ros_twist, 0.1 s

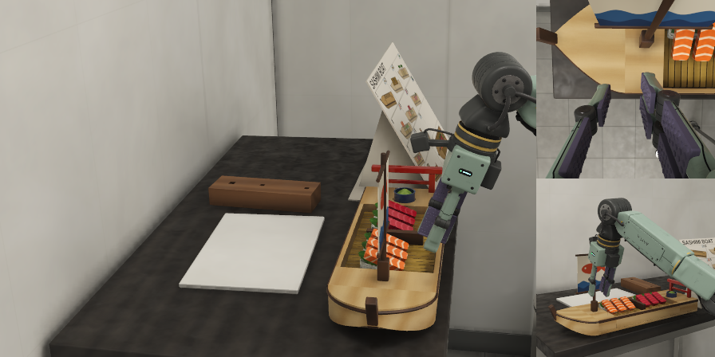R 521 457 153, 34 -1 -94, -1 -100 0, 32. Base. Camera 481 1581 652, 23 -91 -34, -97 -23 -5

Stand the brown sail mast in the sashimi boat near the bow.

twist: {linear: {x: -0.007, y: 0.006, z: 0.010}, angular: {x: 0.01, y: 0.08, z: -0.01}}
gripper: {position: 0.032}
cmd_vel: {linear: {x: 0.000, y: 0.000}, angular: {z: 0.00}}
